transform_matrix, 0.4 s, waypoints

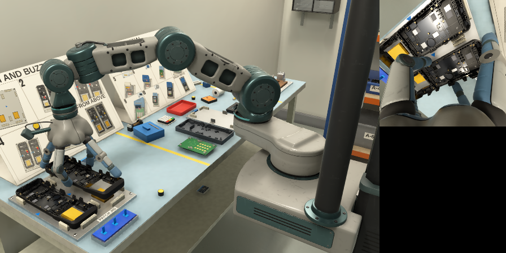R 530 339 53, -8 -1 -100, 24 -97 -1, 76, tips 0 -47 157, 112 0 148, 0 48 158, -116 0 145. Base. Camera -164 855 586, 50 -75 -44, -83 -55 0
matrix: 0.967 0.243 -0.077 0.530 0.243 -0.970 -0.010 0.339 -0.077 -0.010 -0.997 0.053; gripper: 0.076; thumb: 0.000 -0.047 0.157; index: 0.112 0.000 0.148; middle: 0.000 0.048 0.158; ring: -0.116 0.000 0.145
base: 0.000 0.000 0.000

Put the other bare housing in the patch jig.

matrix: 0.966 0.246 -0.081 0.531 0.246 -0.969 -0.009 0.338 -0.081 -0.011 -0.997 0.049; gripper: 0.062; thumb: 0.000 -0.044 0.157; index: 0.111 0.000 0.148; middle: 0.000 0.042 0.157; ring: -0.117 0.000 0.145
base: 0.000 0.000 -0.001
